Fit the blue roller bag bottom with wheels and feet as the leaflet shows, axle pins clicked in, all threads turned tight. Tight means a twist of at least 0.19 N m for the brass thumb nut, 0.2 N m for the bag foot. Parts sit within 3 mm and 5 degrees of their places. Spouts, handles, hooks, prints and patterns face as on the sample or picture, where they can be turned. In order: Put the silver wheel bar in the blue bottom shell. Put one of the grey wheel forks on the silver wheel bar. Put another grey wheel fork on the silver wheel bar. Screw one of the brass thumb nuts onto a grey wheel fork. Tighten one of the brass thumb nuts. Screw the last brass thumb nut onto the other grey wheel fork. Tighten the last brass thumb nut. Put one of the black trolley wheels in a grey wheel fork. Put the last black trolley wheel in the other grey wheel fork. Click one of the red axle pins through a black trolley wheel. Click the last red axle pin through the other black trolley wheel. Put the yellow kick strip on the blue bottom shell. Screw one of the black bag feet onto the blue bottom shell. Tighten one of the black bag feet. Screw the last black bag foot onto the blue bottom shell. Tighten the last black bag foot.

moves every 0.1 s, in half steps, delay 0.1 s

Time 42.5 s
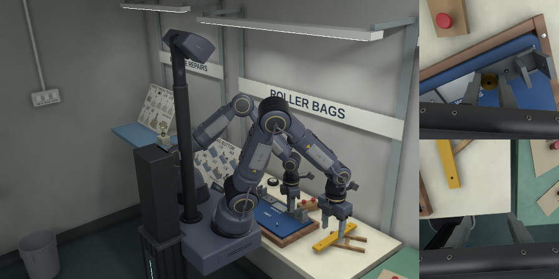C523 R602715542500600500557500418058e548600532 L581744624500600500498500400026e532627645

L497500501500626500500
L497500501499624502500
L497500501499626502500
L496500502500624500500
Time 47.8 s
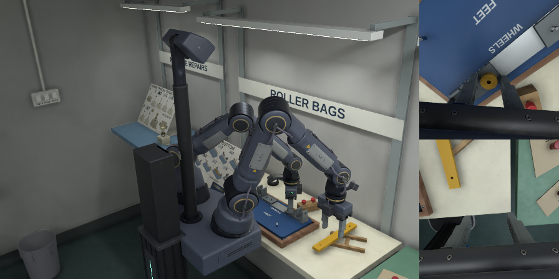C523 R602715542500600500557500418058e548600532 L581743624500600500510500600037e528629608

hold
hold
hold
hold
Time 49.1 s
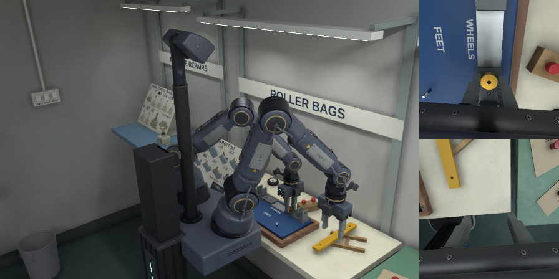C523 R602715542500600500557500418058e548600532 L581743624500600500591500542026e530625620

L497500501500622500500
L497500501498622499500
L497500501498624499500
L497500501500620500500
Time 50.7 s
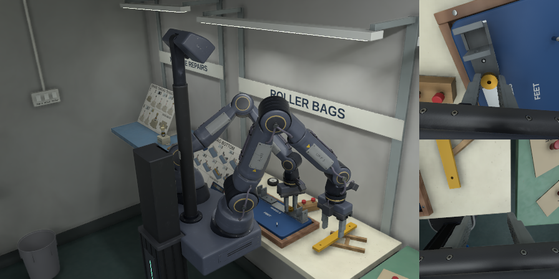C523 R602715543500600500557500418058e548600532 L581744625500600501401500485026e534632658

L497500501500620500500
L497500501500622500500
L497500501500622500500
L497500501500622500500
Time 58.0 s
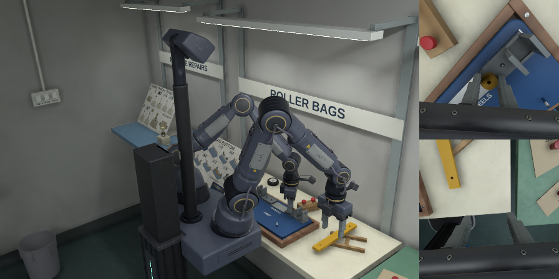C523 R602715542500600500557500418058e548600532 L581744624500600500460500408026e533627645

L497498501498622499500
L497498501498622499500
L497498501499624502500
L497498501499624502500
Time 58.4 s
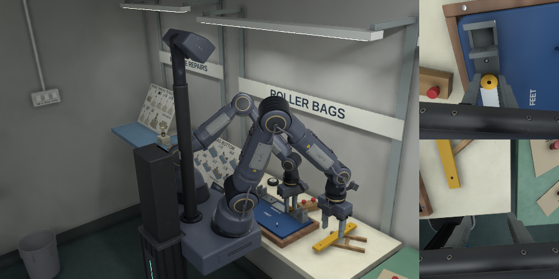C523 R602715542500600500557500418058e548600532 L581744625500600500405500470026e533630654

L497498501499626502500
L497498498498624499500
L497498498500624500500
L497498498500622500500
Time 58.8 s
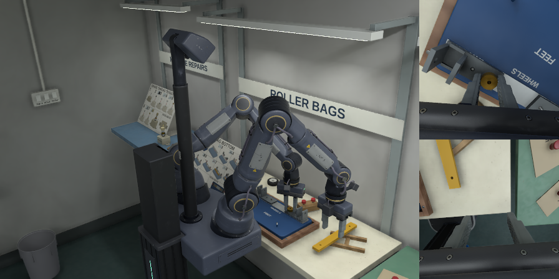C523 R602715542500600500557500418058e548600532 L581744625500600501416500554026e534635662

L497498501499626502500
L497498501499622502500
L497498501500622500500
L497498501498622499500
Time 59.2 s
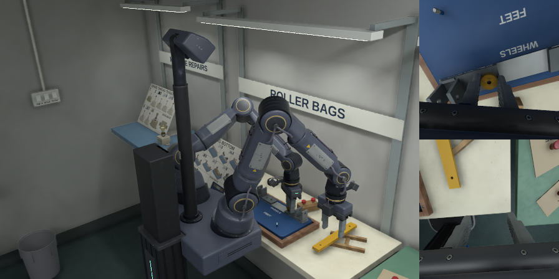C523 R602715542500600500557500418058e548600532 L581744624500600500488500599026e534641669

L497498501498614499511
L497498501500574500500
L497498501500532500500
hold
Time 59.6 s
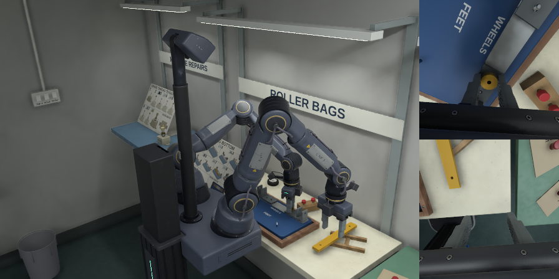C523 R602715542500600500557500418058e548600532 L581744625500600500551499586030e535645673

hold
hold
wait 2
L498498499500452500500
L498498499500402500500
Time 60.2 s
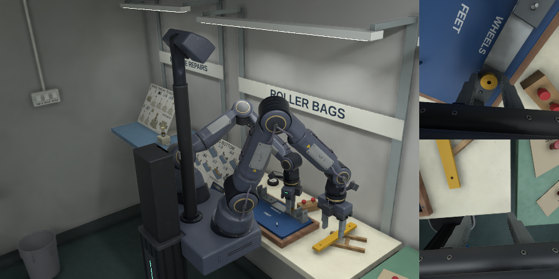C523 R602715542500600500557500418058e548600532 L581744625500600500550500586037e534645673

L497498501500376500500
L497498501500376500500
L497498501500376500500
L497500501500376500500
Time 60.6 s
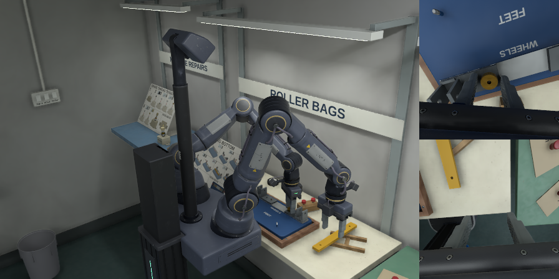C523 R602715542500600500557500418058e548600532 L581744624500600500469500595037e534640668

L497498501501374498500e499478471
L497498501501378498500
L497498501500376500500
L497498501500376500500
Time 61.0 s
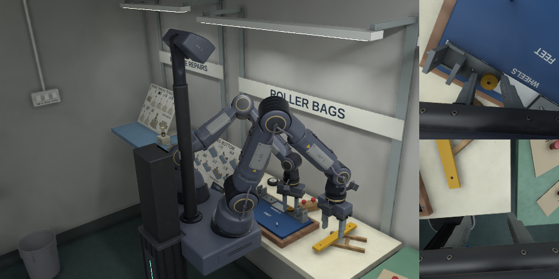C523 R602715542500600500557500418058e548600532 L581744625500600500407500537037e534635662

L498498499500378500500
L496498500500378500500
L497498501500378500500
L497498501500376500500
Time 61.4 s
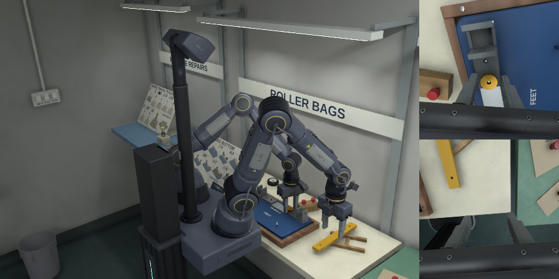C523 R602715542500600500557500418058e548600532 L581744624500600500412500453037e533631654

L497500501500376500500
L497500501500374500500
L497498501500376500500
L498498499500378500500
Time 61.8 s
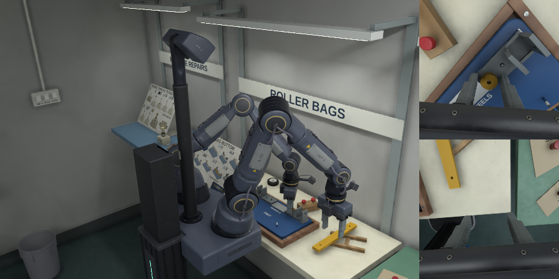C523 R602715542500600500557500418058e548600532 L581744624500600500479500402037e533627645

L497498501500376500500
L497500501500376500500
L497498501500376500500
L497498501500378500500
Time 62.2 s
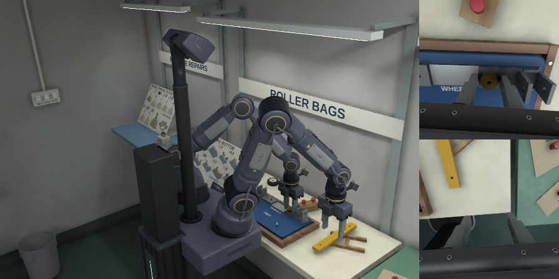C523 R602715542500600500557500418058e548600532 L581744624500600500561500421037e532625635

L497498501500376500500
L497500501500376500500
L497500501500378500500
L497498501500376500500
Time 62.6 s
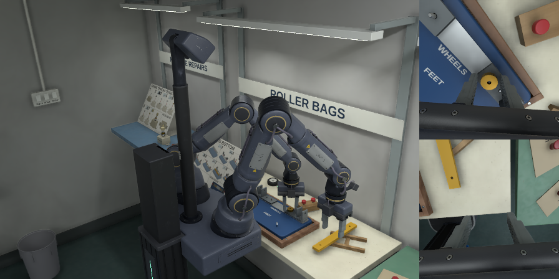C523 R602715542500600500557500418058e548600532 L581744625500600500600500497037e531625625

L497498501500378500500
L498498499500376500500
L497500501500378500500
L497500501500376500500
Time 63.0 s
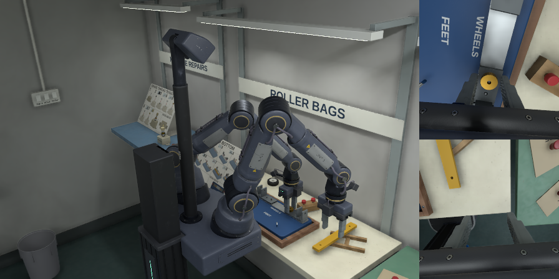C523 R602715542500600500557500418058e548600532 L581744624500600500566500575037e529627614

L497498501502378501500
L498498499502382501479
L498498499500426500500e495520462
hold
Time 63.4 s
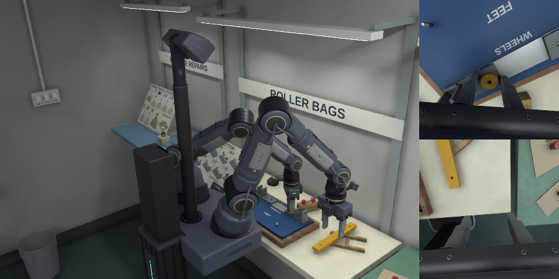C523 R602715542500600500557500418058e548600532 L581744624500600500490500600037e528631604

hold
hold
hold
L497500501500508500500
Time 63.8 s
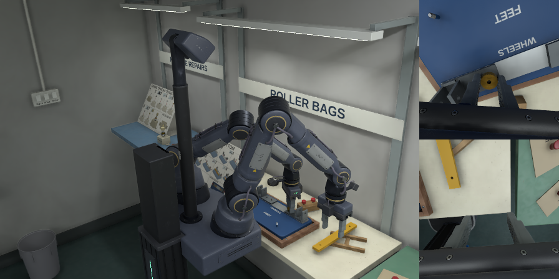C523 R602715542500600500557500418058e548600532 L581744624500600500486500599027e528633601

L497500501500544500500
L497500501500586500500
L497500501500610500500
L497500501500614500500
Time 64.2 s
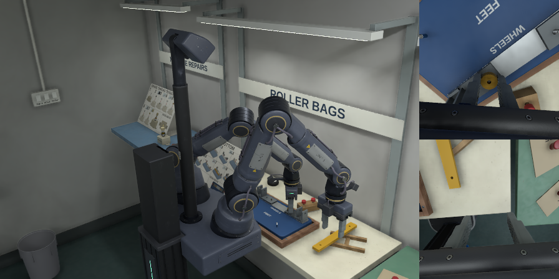C523 R602715542500600500557500418058e548600532 L581744624500600500525500597027e528631605

L497500501500614500500
L497500501498616499500
L497500501498614499500
L497500501498616499500
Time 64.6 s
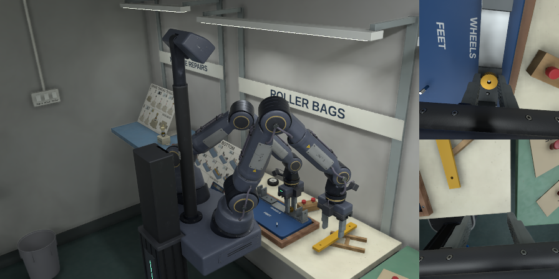C523 R602715542500600500557500418058e548600532 L581744624500600500587500549027e529627614

L497500501500616500500
L497500501500616500500
L497500501500612500500
L497500501497616501500
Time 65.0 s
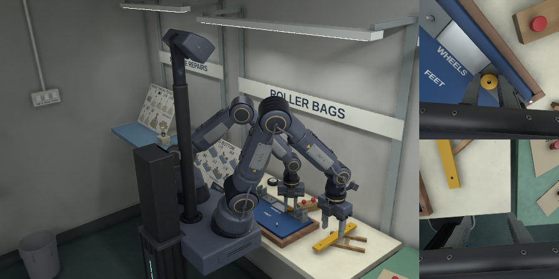C523 R602715542500600500557500418058e548600532 L581744624500600500596500471027e530625623

L497500501499616502500
L497500501500610500500
L497500501500574500500
L497500501500534500500
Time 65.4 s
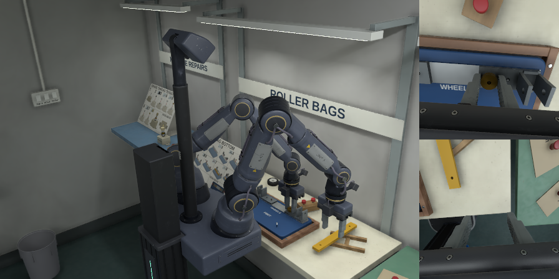C523 R602715542500600500557500418058e548600532 L581744624500600500550500413027e532625633

L497498501500508500500
hold
L496498500500506500500
L496498500500530500500
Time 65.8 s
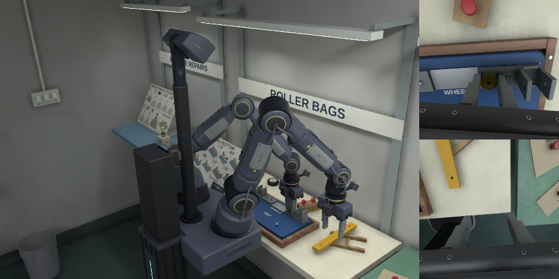C523 R602715542500600500557500418058e548600532 L581744624500600500544500410026e532625635

L497498501500552500500
L497498501500544500500
hold
hold
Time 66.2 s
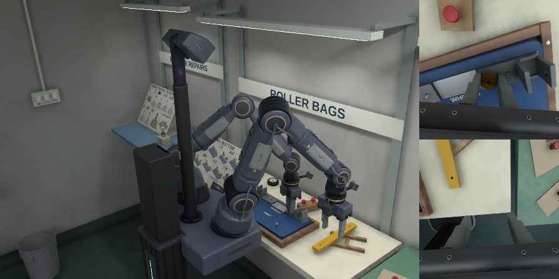C523 R602715542500600500557500418058e548600532 L581744624500600500520500402026e532626637

hold
L497498501500504500520
hold
hold
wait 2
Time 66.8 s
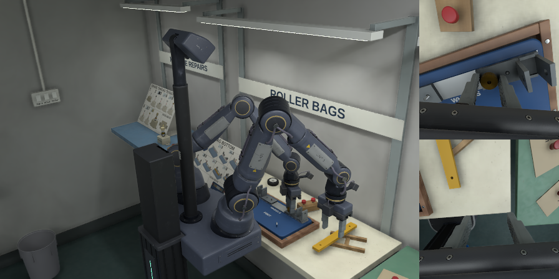C523 R602715542500600500557500418058e548600532 L581744624500600500519500402039e532626638

hold
hold
hold
L495476504
L493454512500500500504
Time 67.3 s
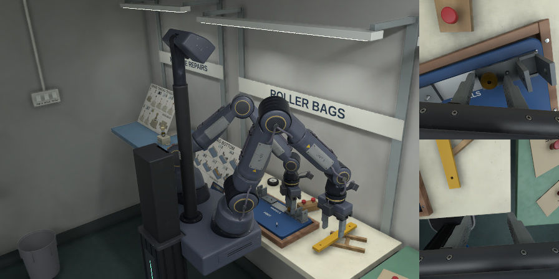C523 R602715542500600500557500418058e548600532 L581744624499600500518500402046e532626638

L484442539498498499500
L470446570
L460458597500496500500
L456472604
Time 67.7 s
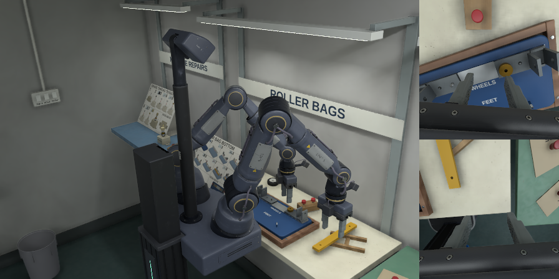C523 R602715542500600500557500418058e548600532 L577733634500600499519499402050e525618644

L456476609502496501500
L454474608500496500500
L454466608500496500500
L456460609500496500500
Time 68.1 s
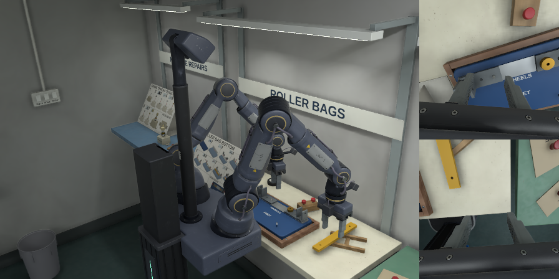C523 R602715542500600500557500418058e548600532 L568728656500600500522500402050e516613656

L459456604
L462456603500496500500
L465462609500496500500
L470474613502496501500
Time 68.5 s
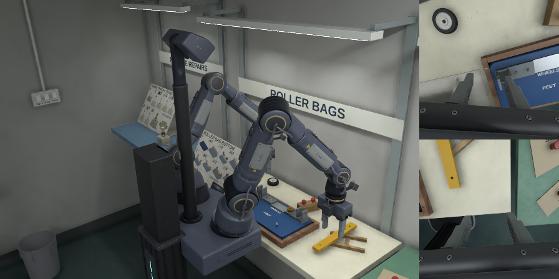C523 R602715542500600500557500418058e548600532 L560719678500600499524499403050e504609667

L473488615502496501500
L477502617
L478518615500496500500
L478530615500496500500
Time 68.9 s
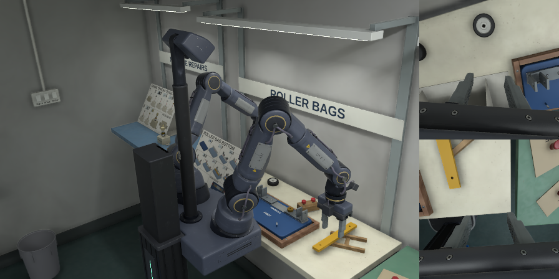C523 R602715543500600500557500418058e548600532 L556718701500600500526500404050e499610675

L476542609
L472550605501496498500
L465552598
L458554598500496500500
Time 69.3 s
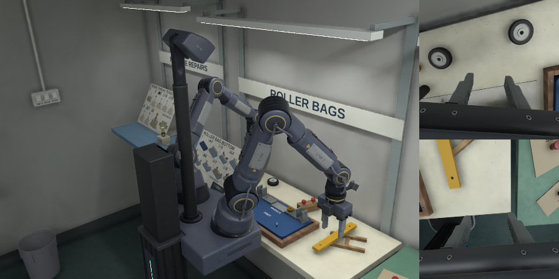C523 R602715543500600500557500418058e548600532 L551727724500600499529499404050e500619686

L448550595502496501500
L442546593
L436540595501496498500
L436536595
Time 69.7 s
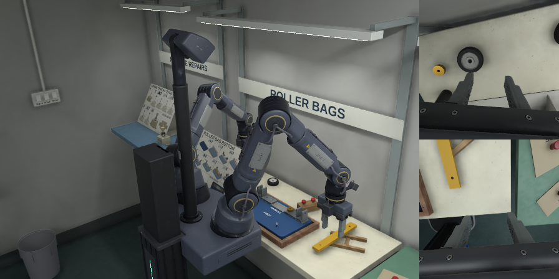C523 R602715543500600500557500418058e548600532 L540737744499600500531500405050e499629697

L439532594501496498500
L443534592
L457546572502498501500
L474552547502498501500
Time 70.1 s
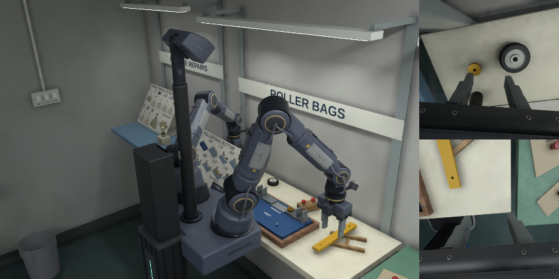C523 R602715543500600500557500418058e548600532 L528744763500600499534499406050e494640707

L492536521
hold
L500498500
hold
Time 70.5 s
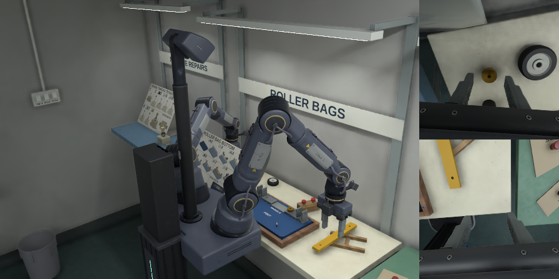C523 R602715543500600500557500418058e548600532 L526751767500600500534500406050e494648711

hold
hold
L499498497
L502498497
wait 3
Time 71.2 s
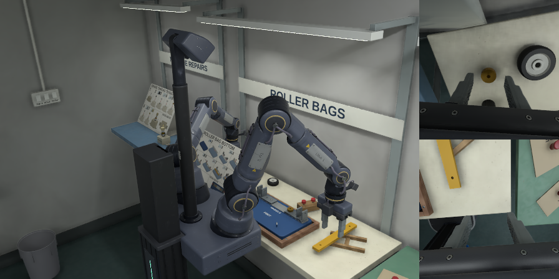C523 R602715543500600500557500418058e548600532 L526751767500600500534500406050e494648711

L498514499
L498528499
L498530499
L498520499
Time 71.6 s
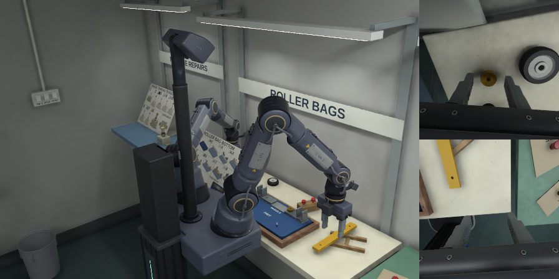C523 R602715543500600500557500418058e548600532 L526755767499600500534500406050e494650711

L498510499
hold
hold
L498498499500500500466
hold
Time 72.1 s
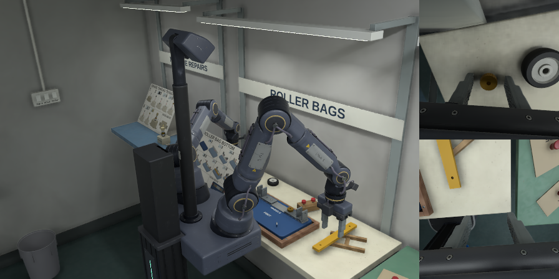C523 R602715543500600500557500418058e548600532 L526757767500600500534500406050e495652712

hold
hold
L501498498
hold
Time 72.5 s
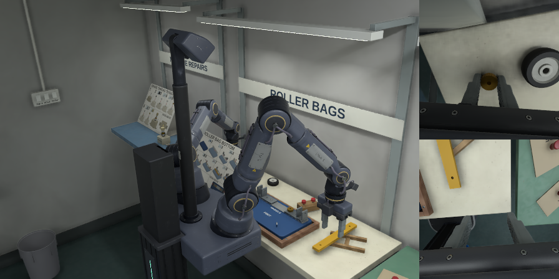C523 R602715543500600500557500418058e548600532 L526757767499600500534500406026e495652712

hold
L498498499
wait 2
L499474497
L502450492500494500500
L516438465501470498500
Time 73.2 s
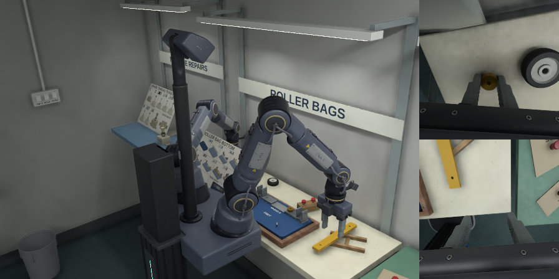C523 R602715543500600500557500418058e548600532 L526755767499600500534500406026e494651712

L532446435500446500500
L545454413500430500500
L550464404498424499500
L552472401498424499500
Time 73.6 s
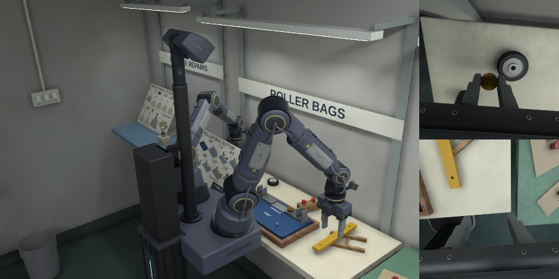C523 R601715543500600500557500418058e548600532 L532744756500600500562500422026e498638704

L552474401499424502500
L552476401499424502500
L551476400500422500500
L550476402500424500500
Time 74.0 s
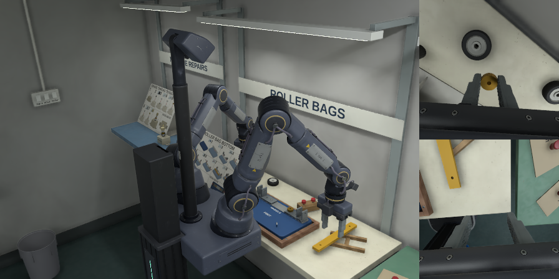C523 R602715543500600500557500418058e548600532 L543739736500600500594500465026e507628691

L550476402500424500500
L550476404500424500500
L550476404500424500500
L550476402498424499500
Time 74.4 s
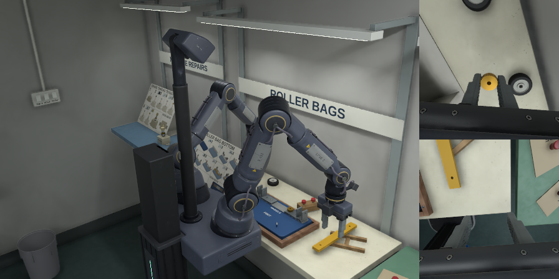C523 R602715543500600500557500418058e548600532 L554735716500600500598500518026e515621676

L546478399498424499500
L540480398500424500500
L531484393500424500500e526492399
L520486389500424500500
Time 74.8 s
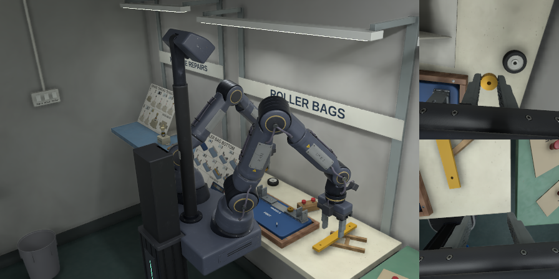C523 R602715543500600500557500418058e548600532 L564730696500600500575500566026e521618658

L509490389500424500500
L497494389500424500500
L491498387500424500500
L488502388500424500500
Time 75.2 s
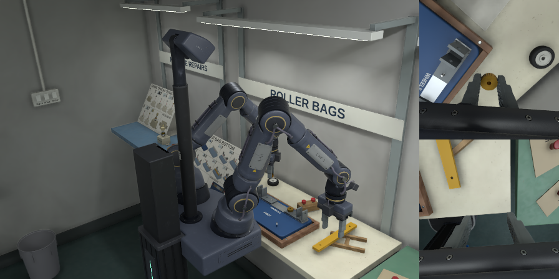C523 R602715542500600500557500418058e548600532 L567728673500600500531500595026e523616637

L487508394500426500500
L488526416498438499500
L491538445498458499500
L494530475499478502500
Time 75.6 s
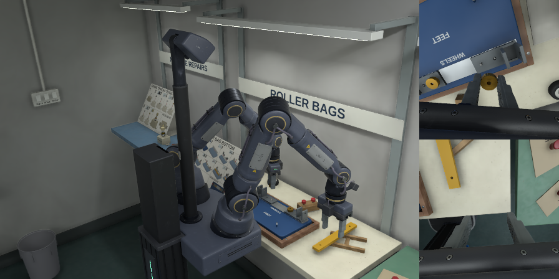C523 R602715542500600500557500418058e548600532 L565731652500600501482499598026e521617617

hold
hold
hold
hold
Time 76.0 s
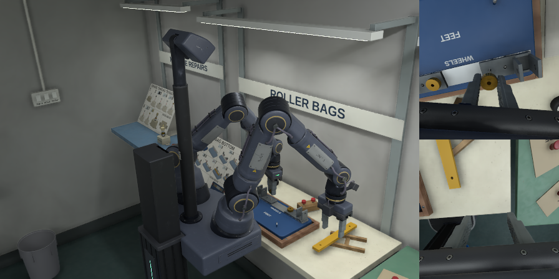C523 R602715542500600500557500418058e548600532 L564735648500600500472500596026e522619614

hold
L496500502
hold
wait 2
L497514501
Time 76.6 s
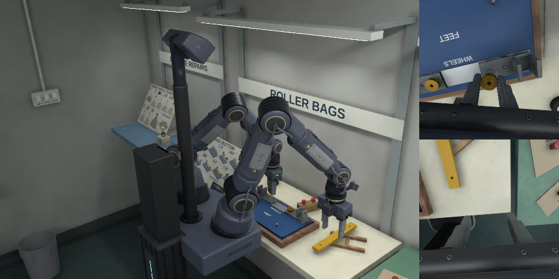C523 R602715542500600500557500418058e548600532 L564735649500600500472500596026e522619615

L496528502
L496532502
L497526501
L497518501
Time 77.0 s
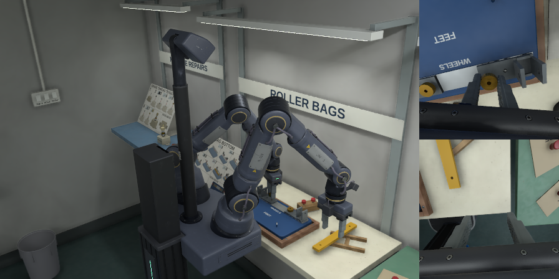C523 R602715542500600500557500418058e548600532 L564740649499600500472500596026e525622616

L497514501
L497512501
L497512501
L497506501
